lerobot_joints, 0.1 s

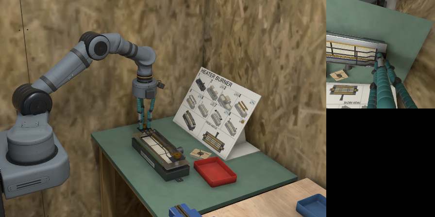R joints -74 65 50 68 -20 73 116, 560 227 101, 0 0 -100, -80 60 0, 24. Torso joints 796. Base. Camera -110 -1090 826, 46 79 -40, 87 -49 3
{"j1.pos": -74.5, "j2.pos": 65.1, "j3.pos": 49.7, "j4.pos": 67.9, "j5.pos": -20.5, "j6.pos": 73.5, "j7.pos": 115.7, "grip.pos": 19, "t1.pos": 796.5, "forward.pos": 0.0, "left.pos": 0.0, "turn_left.pos": 0.0}

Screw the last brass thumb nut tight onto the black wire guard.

{"j1.pos": -76.6, "j2.pos": 67.6, "j3.pos": 50.7, "j4.pos": 65.5, "j5.pos": -20.9, "j6.pos": 74.6, "j7.pos": 145.0, "grip.pos": 12, "t1.pos": 796.5, "forward.pos": 0.0, "left.pos": 0.0, "turn_left.pos": 0.0}
